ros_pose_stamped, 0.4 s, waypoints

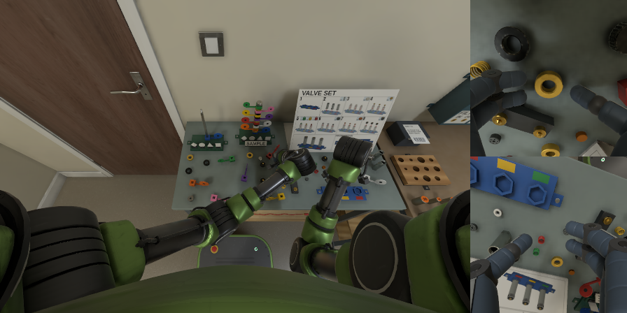R 383 -389 910, 0 0 -100, -38 93 0, 38, tips 0 -28 146, 12 27 147, -12 27 147. L 452 -208 789, 0 0 -100, 94 34 0, 44, tips 0 31 130, 12 -30 131, -12 -30 130. Base. Head 0 60. Camera 99 -2 1551, 50 0 -87, 0 -100 0
right_pose: {position: {x: 0.3830, y: -0.3892, z: 0.9103}, orientation: {x: -0.192, y: 0.981, z: 0.000, w: 0.002}}
right_gripper: {position: 0.0376}
right_thumb: {thumb_x: 0.0000, thumb_y: -0.0277, thumb_z: 0.1458}
right_index: {index_x: 0.0115, index_y: 0.0272, index_z: 0.1466}
right_middle: {middle_x: -0.0115, middle_y: 0.0269, middle_z: 0.1468}
left_pose: {position: {x: 0.4517, y: -0.2077, z: 0.7894}, orientation: {x: -0.577, y: -0.817, z: 0.000, w: 0.002}}
left_gripper: {position: 0.0437}
left_thumb: {thumb_x: 0.0000, thumb_y: 0.0310, thumb_z: 0.1295}
left_index: {index_x: 0.0115, index_y: -0.0298, index_z: 0.1308}
left_middle: {middle_x: -0.0115, middle_y: -0.0297, middle_z: 0.1305}
base: {forward: 0.0000, left: 0.0000, turn_left: 0.000}
head: {pan: -0.001, tilt: 1.047}

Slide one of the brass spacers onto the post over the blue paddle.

right_pose: {position: {x: 0.3828, y: -0.3891, z: 0.9103}, orientation: {x: -0.192, y: 0.981, z: 0.000, w: 0.002}}
right_gripper: {position: 0.0375}
right_thumb: {thumb_x: 0.0000, thumb_y: -0.0276, thumb_z: 0.1458}
right_index: {index_x: 0.0115, index_y: 0.0273, index_z: 0.1466}
right_middle: {middle_x: -0.0115, middle_y: 0.0270, middle_z: 0.1467}
left_pose: {position: {x: 0.4516, y: -0.2084, z: 0.7803}, orientation: {x: -0.576, y: -0.817, z: -0.002, w: -0.001}}
left_gripper: {position: 0.0432}
left_thumb: {thumb_x: 0.0000, thumb_y: 0.0302, thumb_z: 0.1295}
left_index: {index_x: 0.0115, index_y: -0.0291, index_z: 0.1312}
left_middle: {middle_x: -0.0115, middle_y: -0.0299, middle_z: 0.1304}
base: {forward: 0.0000, left: 0.0001, turn_left: 0.000}
